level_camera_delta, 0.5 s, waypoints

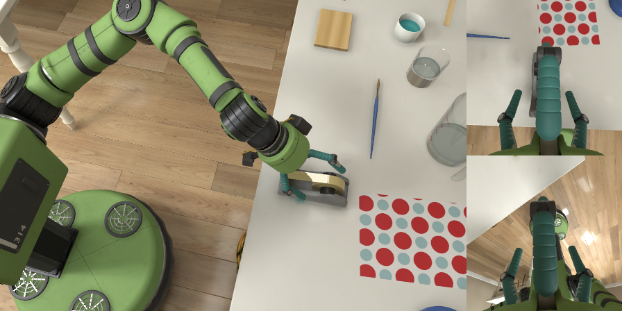R -86 604 -96, 0 100 0, -23 0 -97, 102. L 163 719 297, 66 74 -14, 18 -34 -92, 96. Camera 1604, -1 90 43, 100 1 0

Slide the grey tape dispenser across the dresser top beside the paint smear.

R499500499500500500500 L426430514500500501500
